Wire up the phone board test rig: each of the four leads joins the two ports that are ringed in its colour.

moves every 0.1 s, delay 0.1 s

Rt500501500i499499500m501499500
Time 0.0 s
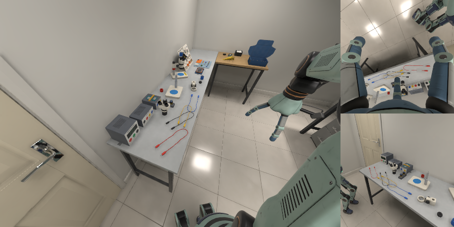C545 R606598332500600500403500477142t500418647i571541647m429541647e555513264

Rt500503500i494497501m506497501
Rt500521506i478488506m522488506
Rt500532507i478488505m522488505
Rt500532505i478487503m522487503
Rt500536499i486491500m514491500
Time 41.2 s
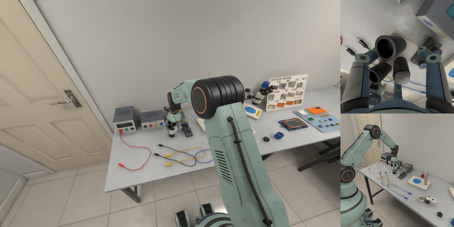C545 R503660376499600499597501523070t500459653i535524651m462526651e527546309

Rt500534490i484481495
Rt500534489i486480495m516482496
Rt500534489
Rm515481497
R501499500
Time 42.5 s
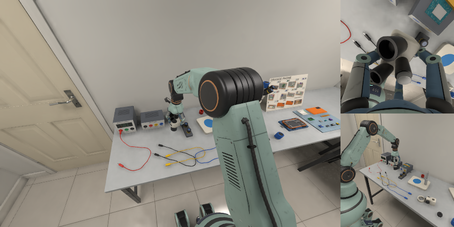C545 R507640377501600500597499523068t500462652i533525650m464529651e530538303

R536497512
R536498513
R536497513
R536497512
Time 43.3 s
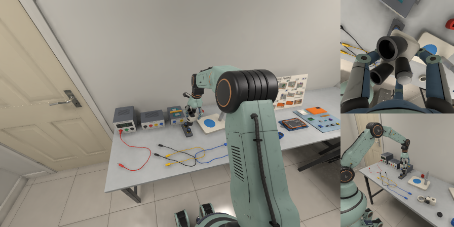C545 R538640388501600500597500523068t500462652i533525650m464529651e542541308

R536497513
R536497513
R536497512
R536497512
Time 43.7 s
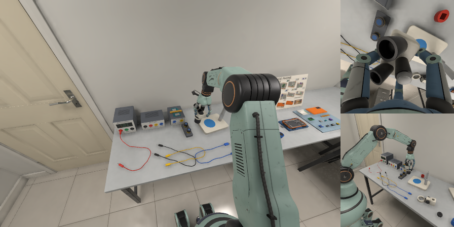C545 R554639394501600500597500523068t500462652i533525650m464529651e549545311

R535497512
R536497512
R536498513
R534501512501500500500
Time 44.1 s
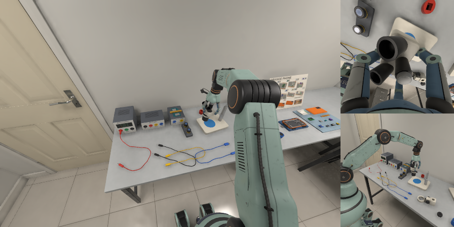C545 R569639399501600500597499523068t500462652i533525650m464529651e556551315

R524513508
R513524504
R505526502
R501519501
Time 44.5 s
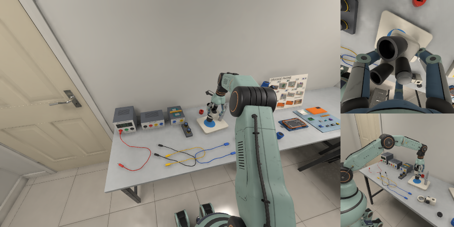C545 R579648402501600500597499523068t500462652i533525650m464529651e562559320

R499509500
hold
hold
hold
R500497499
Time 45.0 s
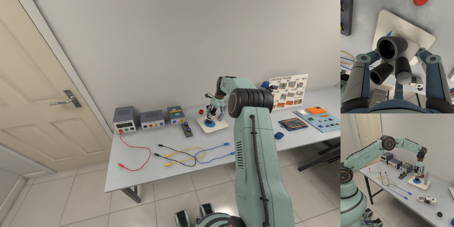C545 R578652403501600500597499523068t500462652i533525650m464529651e562562321

hold
R500498499
R500500500
R500501500
R500501499
R499500499
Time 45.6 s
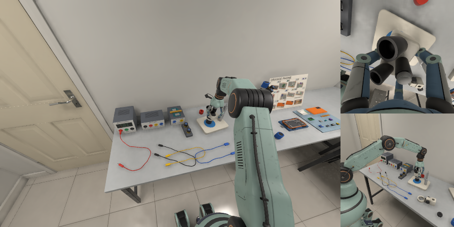C545 R579653403501600500597499523068t500462652i533525650m464529651e562562321

R499500499
R500501499
R500502499
R500498500
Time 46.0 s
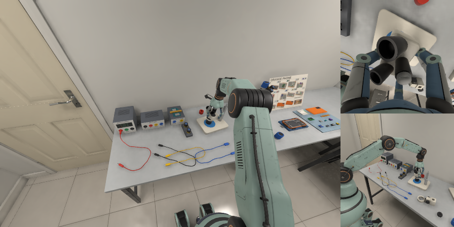C545 R578654403501600500597499523068t500462652i533525650m464529651e562562321

hold
hold
hold
hold
hold
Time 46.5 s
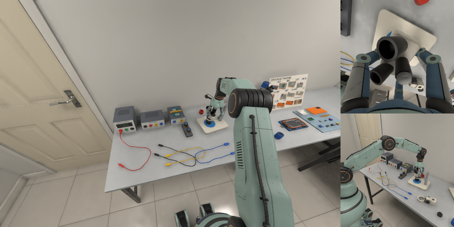C545 R578654402501600500597499523068t500462652i533525650m464529651e562562321

Rt500507497i493489498m507489499
Rt500477497i520511499m483510499
Rt500468497i521512499m479512497
Rt500469496i520514498m479514497
R500502500t500469492i520510496m483507496
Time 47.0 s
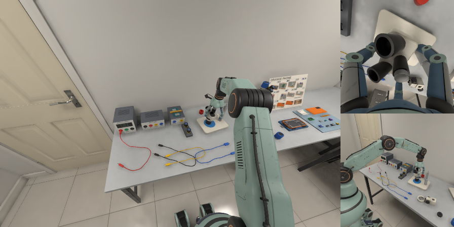C545 R578653403501600501597499523097t500444650i545531651m453535651e562562321

Rt500486495i511503497m492499498
Rt500499499i506499498m497496499
Rt500509502i500497499m500495499
Rt500509502
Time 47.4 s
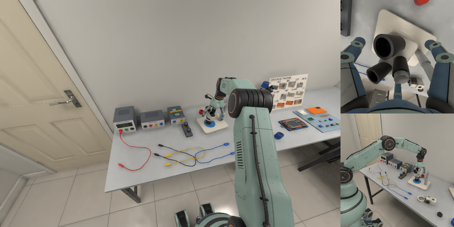C545 R578654403501600500597499523132t500421645i561537647m439538648e562562321

hold
hold
R500485500t500501500i501499500
R500470500t500501500
R500463499
